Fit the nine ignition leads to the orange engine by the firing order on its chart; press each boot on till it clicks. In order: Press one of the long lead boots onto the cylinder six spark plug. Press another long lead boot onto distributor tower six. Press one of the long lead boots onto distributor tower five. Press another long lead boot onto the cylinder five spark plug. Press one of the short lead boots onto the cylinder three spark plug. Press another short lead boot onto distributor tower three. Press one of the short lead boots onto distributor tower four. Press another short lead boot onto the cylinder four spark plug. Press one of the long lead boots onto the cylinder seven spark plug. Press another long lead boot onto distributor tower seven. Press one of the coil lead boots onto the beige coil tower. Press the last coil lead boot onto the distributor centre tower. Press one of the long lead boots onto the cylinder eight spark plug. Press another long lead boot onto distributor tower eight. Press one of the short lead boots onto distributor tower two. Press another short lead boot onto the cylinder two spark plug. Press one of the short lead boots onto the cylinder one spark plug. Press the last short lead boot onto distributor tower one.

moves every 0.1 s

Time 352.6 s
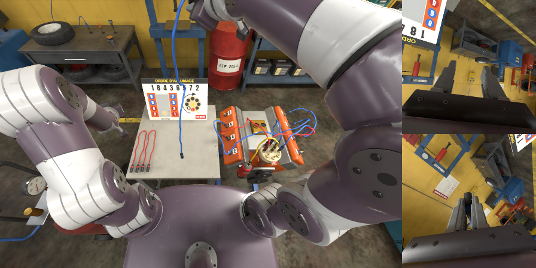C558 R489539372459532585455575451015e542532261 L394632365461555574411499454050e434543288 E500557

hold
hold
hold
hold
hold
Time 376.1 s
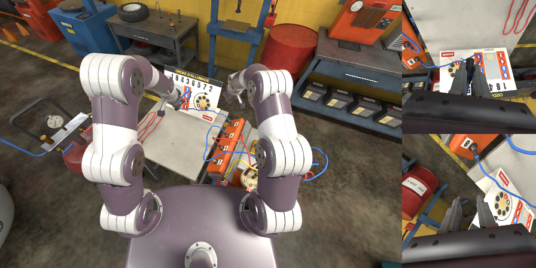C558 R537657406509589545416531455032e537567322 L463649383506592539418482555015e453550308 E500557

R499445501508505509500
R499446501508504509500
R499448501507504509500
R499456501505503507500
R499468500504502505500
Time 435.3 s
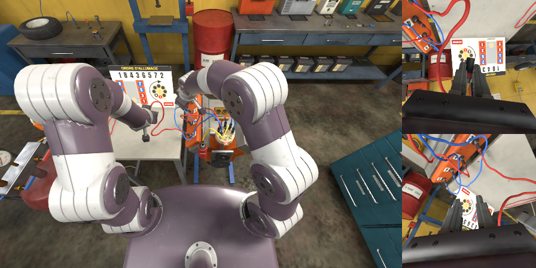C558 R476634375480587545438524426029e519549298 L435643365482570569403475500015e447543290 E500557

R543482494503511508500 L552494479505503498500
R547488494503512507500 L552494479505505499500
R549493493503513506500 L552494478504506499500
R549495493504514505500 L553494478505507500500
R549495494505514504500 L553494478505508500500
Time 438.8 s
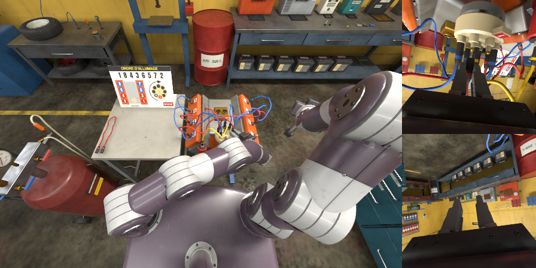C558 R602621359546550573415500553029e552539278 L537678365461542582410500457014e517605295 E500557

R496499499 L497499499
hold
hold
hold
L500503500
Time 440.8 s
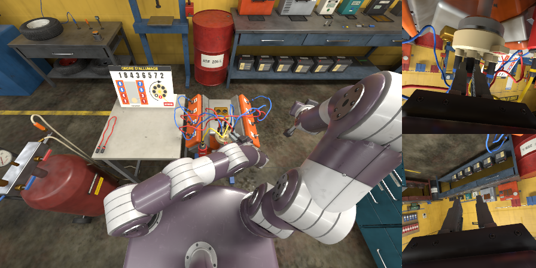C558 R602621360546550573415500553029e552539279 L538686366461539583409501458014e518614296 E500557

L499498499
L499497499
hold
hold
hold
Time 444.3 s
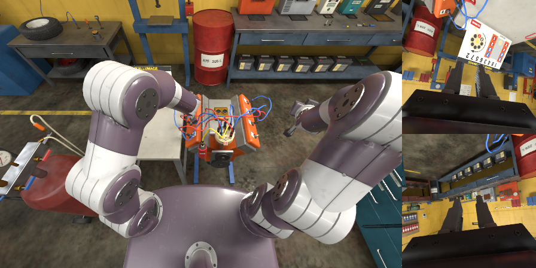C558 R602621359546551573415500553029e552539278 L467631381471560575408503462028e462545294 E500557

L443492490501497500500
L444493486501497501500
L445493483502496501500
L445493482502496501500
L445493482502496501500
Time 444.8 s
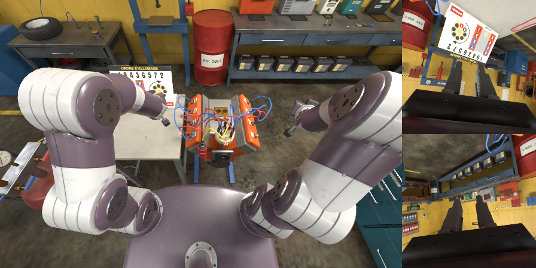C558 R602621360546551573415500553029e552539278 L435627374467558574410504457028e450542285 E500557

L444492482502496502500e484496485
Re501500501 L444492482502496502500e486494491
Re500501500 L445493482502495502500e486494494
Re499502499 L445493483502495503500e487496495
L445493483502495504500
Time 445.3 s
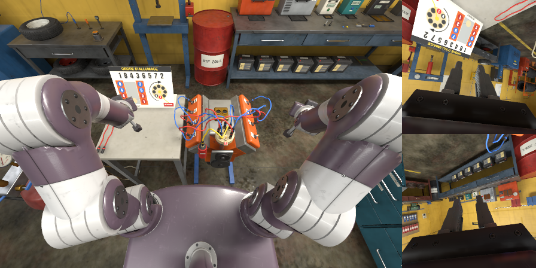C558 R602622360546550573415500553029e552540278 L406624365460554574413502451028e442540279 E500557

L447493483503496504500
L456494485502497503500
L467495489501497502500
L481496494
hold
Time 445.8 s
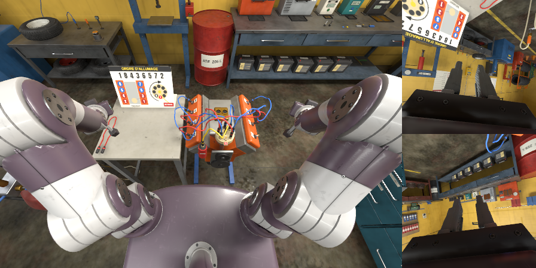C558 R602622360546550573415500553029e553540278 L387622359455551573415500447028e437541277 E500557

L499499499
hold
hold
B502505500
B506515500
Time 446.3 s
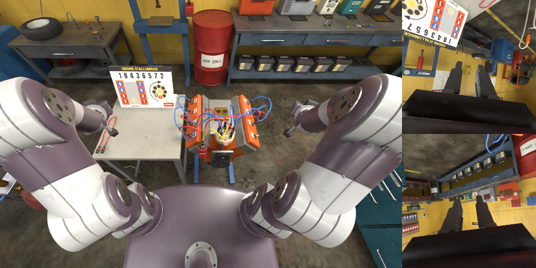C558 R602622360546550573415500553029e552540279 L386621359454550573415500447028e436541277 E500557

B511526499
B515536499
B518545499
B521552500
B523558499
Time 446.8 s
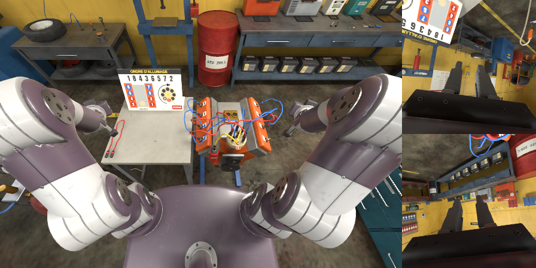C558 R601622360546550573415500553029e552540278 L386622359454551573415500447028e436541277 E500557

B524561499
B525562499
B525562499
B524560499
B522555499
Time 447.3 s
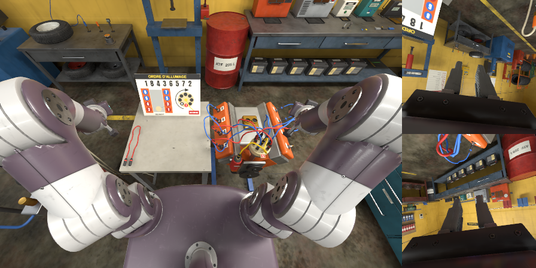C558 R602622360546550573415500553029e549540279 L386622359454551573415500447028e434541278 E500557

B520548500
B516540500
B512531499
B508521499
B504510500
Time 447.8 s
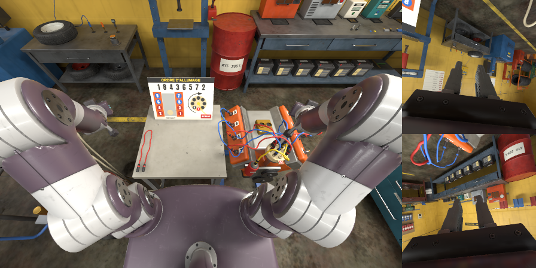C558 R603621359546550573415501553029e553540278 L387622358454551573415500447028e438541276 E500557

hold
hold
hold
hold
hold
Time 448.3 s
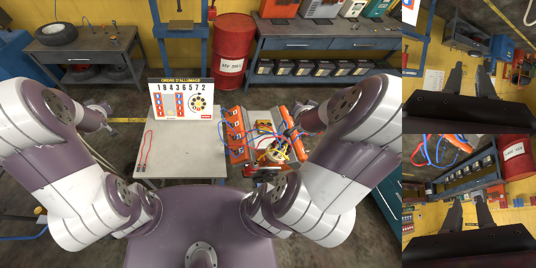C558 R602622360546550573415500553029e552540279 L386621359454550573415500447028e436541277 E500557

hold
hold
hold
L505509496495501499528
Re500501500 L508521494490503497500e495498509
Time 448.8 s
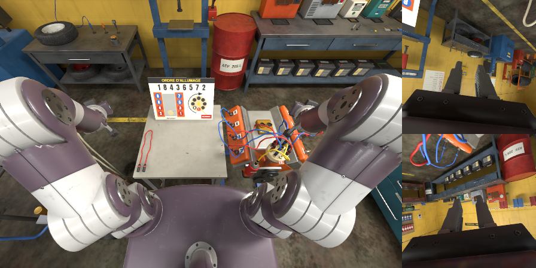C558 R602622360546550573415500553029e552540278 L387623358455553572415499447040e437541277 E500557

L510530493486504495500
L511536492483505494500
L512538491482506494500
L513537490482506494500
L514536489482506494500
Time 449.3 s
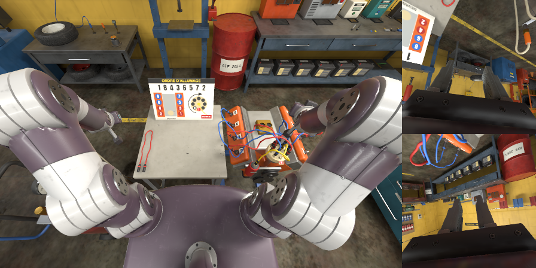C558 R602622360546550573415500553029e552541278 L393640355466574558411494456056e433543285 E500557

L514536489483506494500
L514536489483506493500
L513535489482507493500
L513535489483507493500
L514535489483507493500
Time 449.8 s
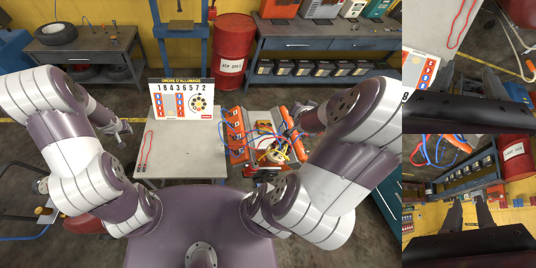C558 R602622360546550573415500553029e552541278 L400662349483593532405493470056e428549297 E500557

L514534488483507494500
L513534488483507495500
L512534488482506496500
L510533488482506496500
L508532489482506497500
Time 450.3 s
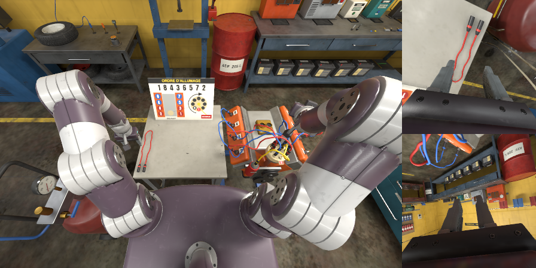C558 R602622359546550573415500553029e552541278 L407680343494600501401494484056e424562311 E500557

L506532489482506497500
L505532488482506497500
L503533488482506497500
L502535489483506496500
L501536489484506496500
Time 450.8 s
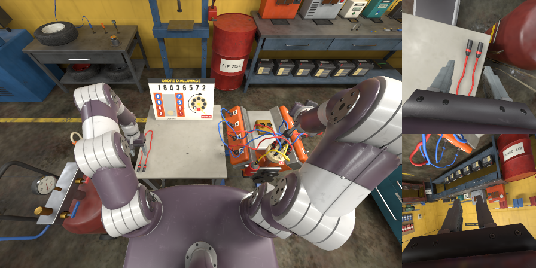C558 R602622359546550573415500553029e552541278 L409698337499595468400498497056e422582325 E500557

L501533490490504498500
L501528493496501499500
L501516496
L500505498
hold
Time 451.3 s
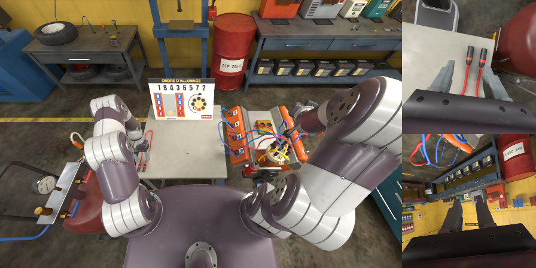C558 R602622359546550573415500553029e552541278 L409710334501591458400501500056e420595330 E500557

hold
hold
hold
L500509492499500501469
L499520485
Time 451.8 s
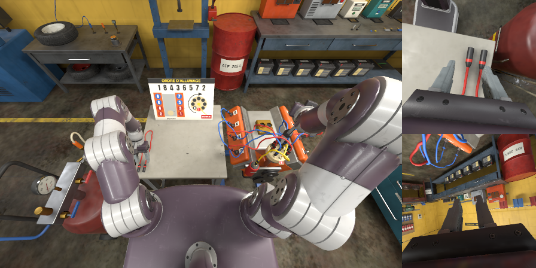C558 R602622359546550573415500553029e552541278 L409713332500591458400500500038e420596330 E500557

L499523484
L500520487500500500500
L500517489
L500514492
L500508495
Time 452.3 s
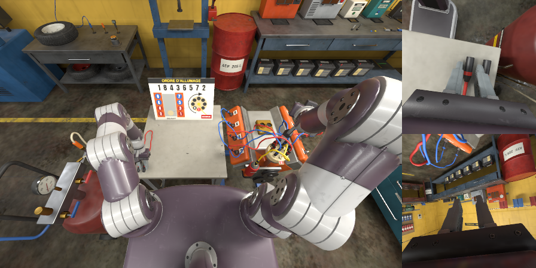C558 R602622359546550573415500553029e552541278 L409723327500590457400500500025e418605330 E500557

hold
hold
L501499499500500500475
hold
hold
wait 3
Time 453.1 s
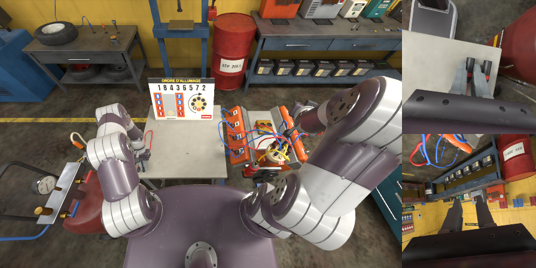C558 R602622359546550573415500553029e552541278 L409723327500590457400500500014e418605330 E500557

hold
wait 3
R494500499500498500521 L501485500
R486501500500497500500e498497502 L501471502e502487498
R479502501500495500500 L501462505501501500500
R475503501500494501500 L502458507504502500500
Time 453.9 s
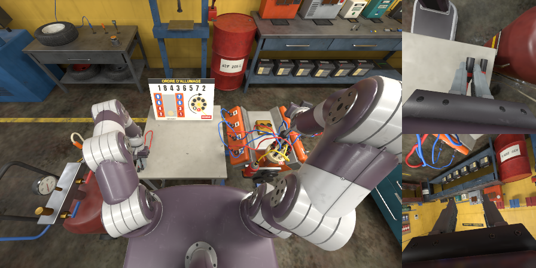C558 R597624360543551575413501549050e551541278 L409714328499591458400500501014e420598328 E500557

R471504502500493501500 L504456513509504501500
R469504502499492500500 L506455519513507501500
R468504502499491500500 L508455521516508501500
R468504502499491501500 L509456521517508501500
R468504502500491501500 L509456521517509501500
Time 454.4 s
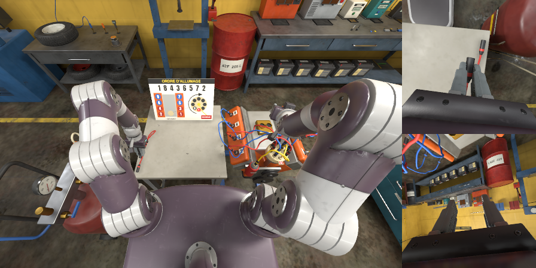C558 R582626361533552579408501538050e548541277 L412693336494598479401496510014e427572319 E500557

R468504502500491501500 L508456521517509501500
R467505502499490501500 L508455521517509501500
R467505502499490500500 L509455520517509501500
R467504502500490500500 L509455519517509501500
R467504501500491501500 L509454518517510501500
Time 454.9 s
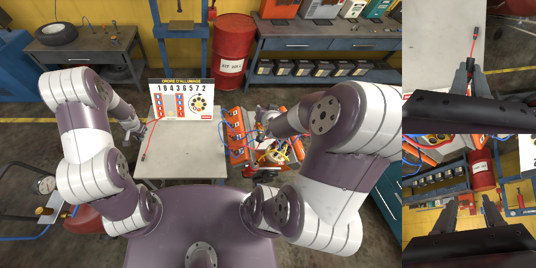C558 R563629363518553583402501521050e545541277 L417668349490599514404487526014e434553303 E500557

R467504501499491501500 L509452517516510503500
R467504501499490501500 L509451516516509504500
R467504502499489501500 L510450516517508505500
R467504502500490500500 L510450515517508506500
R467504501500490500500 L511449514516508506500
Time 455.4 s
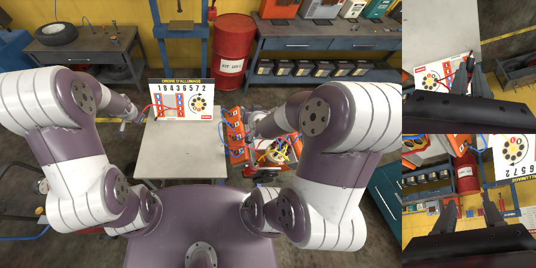C558 R546631365504554584400500505050e542542279 L421642358487588545411470535014e441542285 E500557

R468504501499490501500 L511449513516508506500
R471504501499491501500 L511449512517508506500
R475503501500493500500 L512448512517507506500
R480502501500494500500 L512449511517507506500
R486501500500496501500 L512450510516506506500
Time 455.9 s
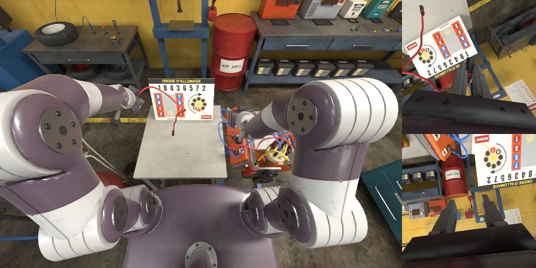C558 R532634366493555583400500491050e540543282 L427615365486569571421449534014e446537267 E500557

R492501500500497501500 L512449510516506506500
L512448511517506507500
R500499499 L513447511518506507500
L513447510517505507500
L511455508515504505500
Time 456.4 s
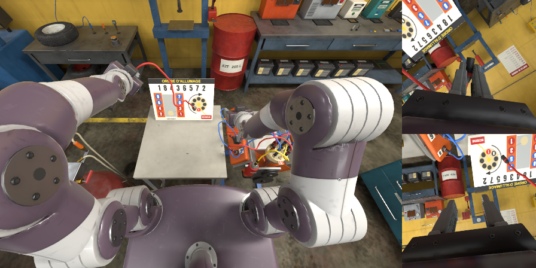C558 R529634366490555583401500488050e539543283 L432588371488543589432431524014e448535256 E500557

L508465506512503504500
L505479503507502502500
hold
hold
hold
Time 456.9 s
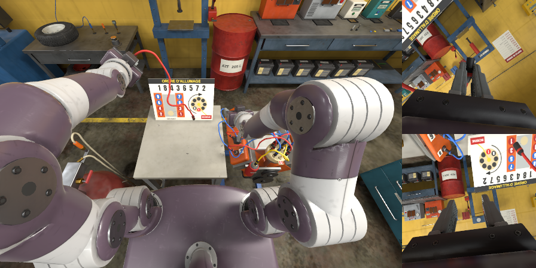C558 R530634366490555583401500488050e539543283 L434578373489532594435426518014e448535254 E500557

hold
hold
R501499499
hold
hold
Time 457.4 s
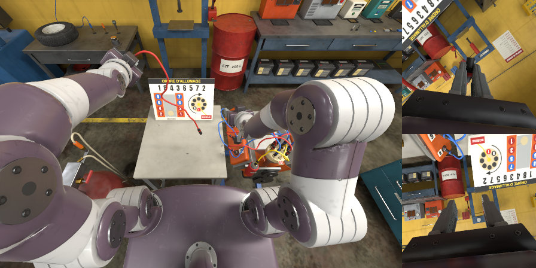C558 R530634366490555583401500488050e539543283 L434578373489533594435426518014e448535254 E500557

hold
hold
hold
hold
hold
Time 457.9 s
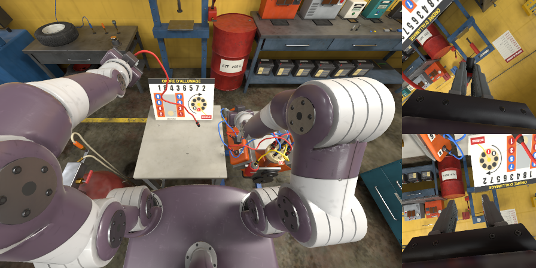C558 R530634366490555583401500488050e539543283 L434578373489533594435426518014e448535254 E500557

hold
hold
hold
hold
hold
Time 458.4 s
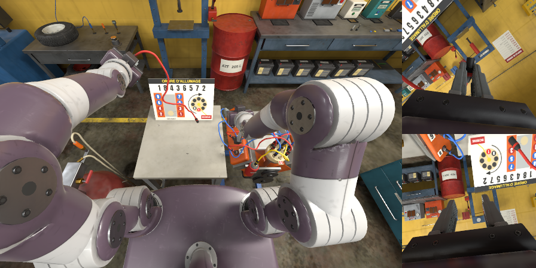C558 R530634366490555583401500488050e539543283 L434578373489533594435426518014e448535254 E500557

hold
hold
hold
hold
hold
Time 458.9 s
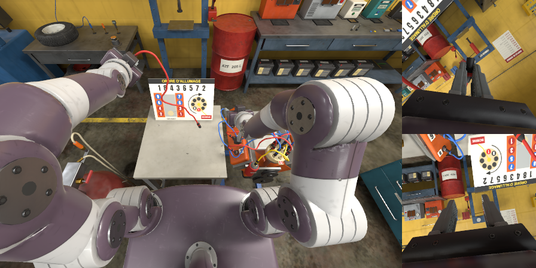C558 R530634366490555583401500488050e539543283 L434578373489533594435426518014e448535254 E500557

hold
hold
hold
hold
hold
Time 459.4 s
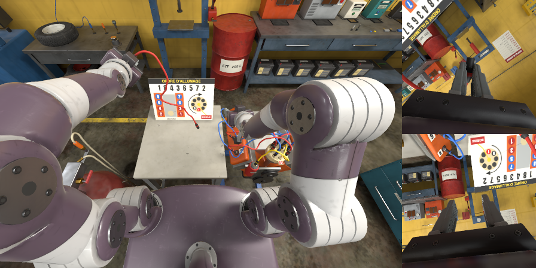C558 R530634366490555583401500488050e539543283 L434578373489533594435426518014e448535254 E500557

hold
hold
hold
hold
hold
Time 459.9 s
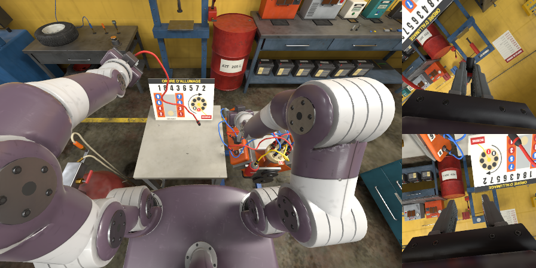C558 R530634366490555583401500488050e539543283 L434578373489533594435426518014e448535254 E500557

hold
hold
hold
hold
hold
